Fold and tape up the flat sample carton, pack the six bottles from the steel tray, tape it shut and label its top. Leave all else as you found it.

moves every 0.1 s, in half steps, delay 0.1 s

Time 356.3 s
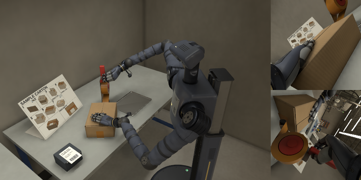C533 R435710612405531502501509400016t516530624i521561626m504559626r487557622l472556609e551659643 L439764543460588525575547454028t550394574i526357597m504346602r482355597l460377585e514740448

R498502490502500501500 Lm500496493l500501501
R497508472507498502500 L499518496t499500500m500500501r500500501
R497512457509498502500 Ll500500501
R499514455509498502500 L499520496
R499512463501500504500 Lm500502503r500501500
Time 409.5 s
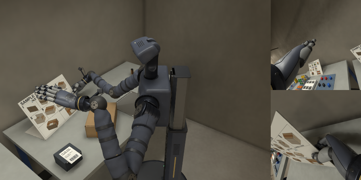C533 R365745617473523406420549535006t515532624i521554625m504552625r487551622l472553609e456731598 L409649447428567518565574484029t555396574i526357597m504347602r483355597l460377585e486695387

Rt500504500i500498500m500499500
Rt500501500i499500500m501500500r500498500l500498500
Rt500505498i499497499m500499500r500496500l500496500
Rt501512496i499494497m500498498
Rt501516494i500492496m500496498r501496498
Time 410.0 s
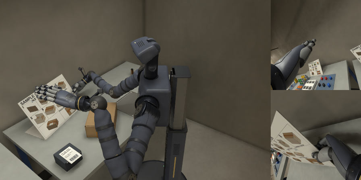C533 R365745617473523406420549535002t515535624i520551625m504552625r487550622l472552610e456731598 L409649447428567518565574484029t555396574i526357597m504347602r483355597l460377585e486695387

Ri500493497r501496498
Rr501495498
R500500500r501496498l501498499
hold
Rr501495498
Rr501496498
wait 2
R517500494500506498500
R534500487500510498500
R543498483500512500500
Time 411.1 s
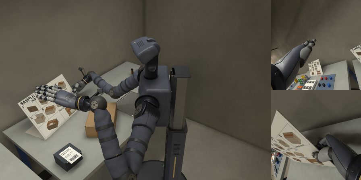C533 R366745616472523407421549536000t515537623i521550624m504550624r488549622l472549609e457732597 L409649447428567518565574484029t555396574i526357597m504347602r483355597l460377585e486695387

R543498483500512500500e536542462
R543500483498512500500e545542472
R543514481497510497500e554548478
R482506509500498498500 L487502507
L487500505
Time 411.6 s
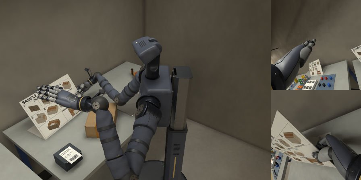C533 R376744613463523410424548544000t515537623i521550624m504550624r488549622l472549609e464741589 L411649446428567518565574484029t555396574i526357597m504347602r483355597l460377585e486695387

hold
hold
hold
hold
Re515504517
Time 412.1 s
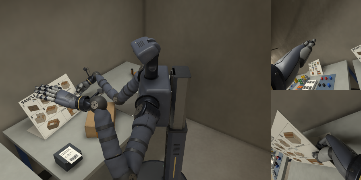C533 R373743614464523410423547543000t515537623i521550624m504550624r488549622l472549609e463740590 L409649446428567518565574484029t555396574i526357597m504347602r483355597l460377585e486694387

R500500502e532512537
Re541516547 L502500501
R502500501e539514550 L502500501
Re537508548
hold
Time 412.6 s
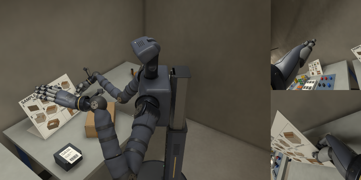C533 R373743614464523410423548543000t515537623i521550624m504550624r488549622l472549609e470743599 L409649447428567518565574484029t555396574i526357597m504347602r483355597l460377585e486695387

Re510500514
hold
hold
Rt502514495
R502500500
R513502495500502500500
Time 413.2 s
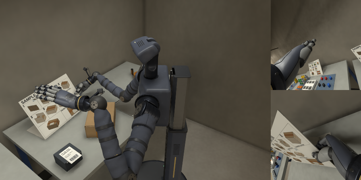C533 R373743614464523410423548543000t515537623i521550624m504550624r488549622l472549609e474743603 L409649447428567518565574484029t555396574i526357597m504347602r483355597l460377585e486695387

R526502489500506498500
R533502485498508499500
R533502485498508499500
R534504487500508498500
R534504487500508498500e541522490
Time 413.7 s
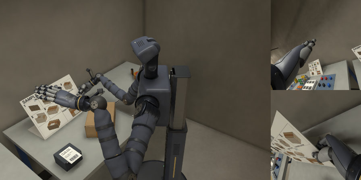C533 R379744611459523412426548546000t516537623i521550624m504550624r488549622l472549609e480748599 L409649447428567518565574484029t555396574i526357597m504347602r483355597l460377585e486695387

R533504485498508500500e549520498
R532504488498508500500e545518497
R521502493
hold
R500500500
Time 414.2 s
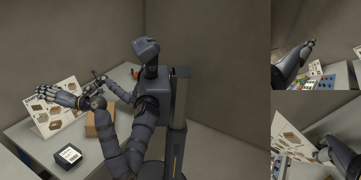C533 R387745609453522414429549551000t516537623i521550624m504550624r488549622l472549609e490753596 L409649447428567518565574484029t555396574i526357597m504347602r483355597l460377585e486695387

hold
Rt502512496i499495498r500497499l500499500
Rt501504499i500498500m500499500r500499499l500499500
Rt500499500i500501500m500501500r500501500l500501500
Rt500498500i500502500m500502500r500502500
Rt500497500i500504500m500504500r500503500l500503500
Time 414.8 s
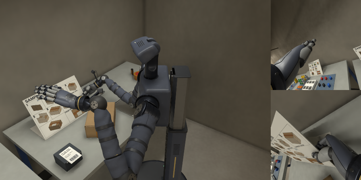C533 R387745609453522414429549551001t515535624i521551625m504551624r487550622l472549609e490753596 L409649447428567518565574484029t555396574i526357597m504347602r483355597l460377585e486695387

Rt500496500i500505500m500505500r500504500l500505500
Rt500489500i500514500m500513500r500518500l499518500
Rt500482500i500520500m500518500r500521500l499525500
Ri500520501r501517500l500522500
Rt500491501i500513501m500514501r501510499l501514500
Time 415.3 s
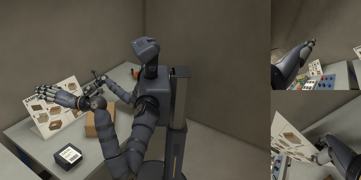C533 R387745609453522414429549551031t515521624i521568625m504567624r487569622l471570610e490753597 L409649447428567518565574484029t555396574i526357597m504347602r483355597l460377585e486695387

Rr500507499l501507500
Ri500502500
hold
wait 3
R502500501
R514494523
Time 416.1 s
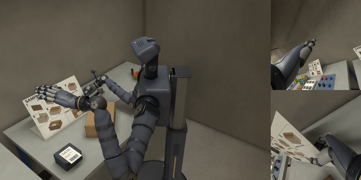C533 R387745609453522414429549551047t515515625i521577626m504577625r487578621l472581610e490753597 L409649447428567518565574484029t555396574i526357597m504347602r483355597l460377585e486695387

R526488547
R534482560
R533478558502500500500t500499500i500501500m500501500r500501500
R530460546511502501500
R527442534522504505500t500498500i500502500m500502500r500502500l500502500
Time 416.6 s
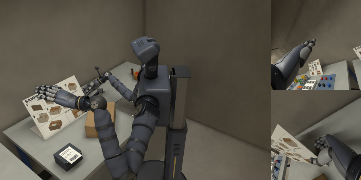C533 R393742620453523415430549552047t515515625i521577626m504578625r487578621l472581610e493751604 L409649447428567518565574484029t555396574i526357597m504347602r483355597l460377585e486695387

R525424525531504507500i500502500m500502500
R525414516534506506500t500498500i500503500m500503500r500503500l500503500
R521410511536506505500
R518412506537506507500t500497500i500503500m500503500r500503500l500502500
R512418497537506507500
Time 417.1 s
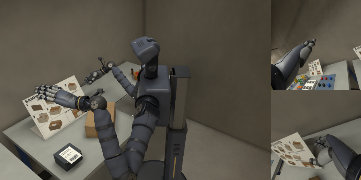C533 R400722627448542426431529566053t515513625i521581626m504581625r487582621l472584610e494748613 L409649447428567518565574484029t555396574i526357597m504347602r483355597l460377585e486695387

R503426487537506507500
R492434477537504507500
R481444468537502507500
R470454454537500507500e464478511
R463462443537500507500
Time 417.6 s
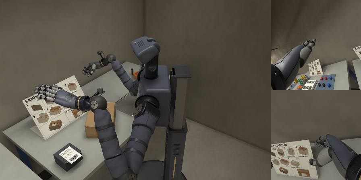C533 R399704623441561447433500574057t515511625i521583626m504583625r487583621l472585610e490741622 L409649447428567518565574484029t555396574i526357597m504347602r483355597l460377585e486695387

R455466435537500507500
R451470430537500507500
R449474428536500505500
R448476426536500505500
R450478426537500507500
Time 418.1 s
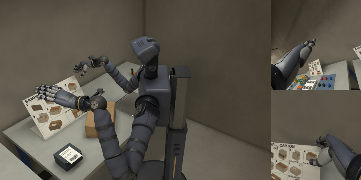C533 R387696607438572471434471569057t515511625i521583626m504583625r487583621l472585610e477735622 L409649447428567518565574484029t555396574i526357597m504347602r483355597l460377585e486695387

R452484425537500507500
R454492425536502505500
R456500424534504504500
R457510418528512497500
R457518410522520488500
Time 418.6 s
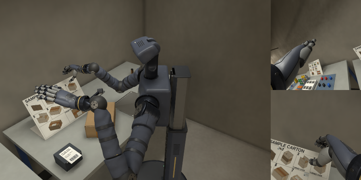C533 R374693588434575497437447556057t515511625i521583626m504583625r487583621l472585610e462729613 L409649447428567518565574484029t555396574i526357597m504347602r483355597l460377585e486695387

R457528404521526484500e433472408
R461538403521528484500e442470403
R463544404519528485500e453470396
R465546404517528485500e460466391
R463546402518526483500e465456385
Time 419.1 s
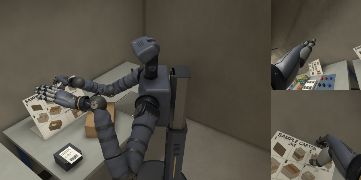C533 R364701564447581526443443559057t515511625i521583626m504583625r487583621l472585610e446722588 L409649447428567518565574484029t555396574i526357597m504347602r483355597l460377585e486695387

R466546406518524483500e469444392
R478530439512516491500e479454433
hold
hold
R501500506498500499500
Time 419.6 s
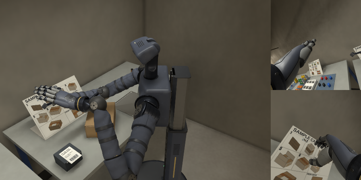C533 R358710546461580545448441561057t515511625i521583626m504583625r487583621l472585610e440712567 L409649446428567518565574484029t555396574i526357597m504347602r483355597l460377585e486695387

hold
R500500498500500500500
hold
B496500506
B489500519
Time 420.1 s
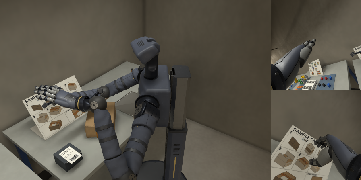C533 R358710546462581545448441562057t515511625i521583626m504583625r487583621l472585610e440712567 L409649446428567518565574484029t555396574i526357597m504347602r483355597l460377585e486695387

R503498497 L506498499 B480499535
L511496493 B473499549
R508494492 B466498559
L506498499 B461498567
B458497572
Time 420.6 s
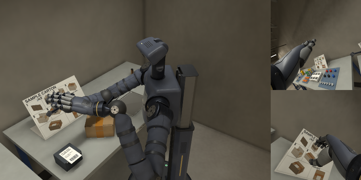C533 R367710522456581539440441554057t515511625i521583626m504583625r487583621l472585610e446712555 L432649431426567508567574493029t555396574i526357597m504347602r483355597l460377585e516695383

R500498502 B457497574
L502498501 B458497572
B461498566
B466498558
R495502505 B472498548
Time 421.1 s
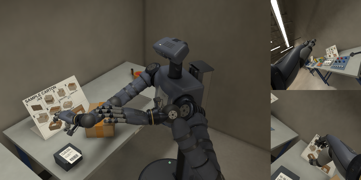C533 R394710481447581526428441536057t515511625i521583626m504583625r487583621l472585610e461712533 L482649410427567489566574511029t555396574i526357597m504347602r483355597l460377585e575695386

B480499535
L494502501 B488499519
R495504503
R493504504 L490502501
hold
